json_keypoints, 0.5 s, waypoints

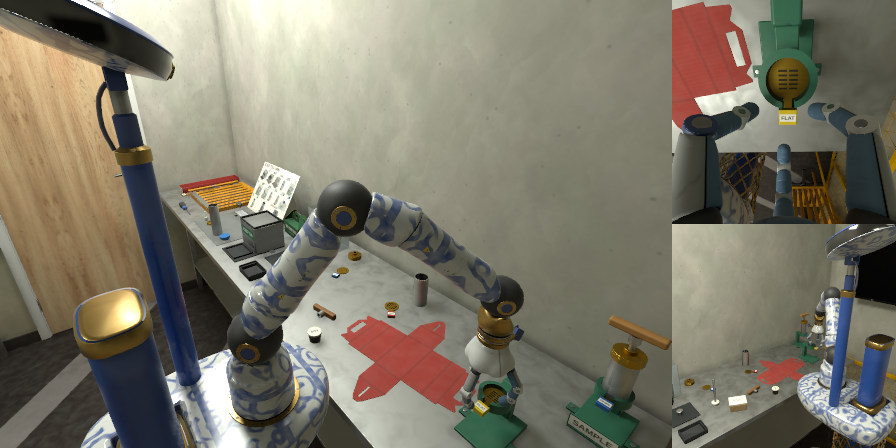R 423 -303 151, 4 1 -100, -53 -85 -3, 63, tips 0 -40 147, 34 20 147, -34 20 147. Base. Camera -139 -575 789, 53 75 -40, 81 -59 -2
{"arm": {"points": [418.2, -304.4, 270.4, 444.7, -267.7, 151.8, 400.6, -338.0, 149.2], "thumb": [0.0, -40.4, 146.6], "index": [33.9, 19.6, 146.5], "middle": [-33.8, 19.7, 146.7]}, "base": [0.0, 0.0, 0.000]}

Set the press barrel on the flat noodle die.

{"arm": {"points": [475.1, -228.2, 288.2, 499.8, -192.6, 166.9, 496.8, -286.0, 175.1], "thumb": [0.0, -44.4, 146.5], "index": [38.6, 22.5, 146.4], "middle": [-38.6, 22.2, 146.6]}, "base": [-0.2, -0.1, 0.000]}
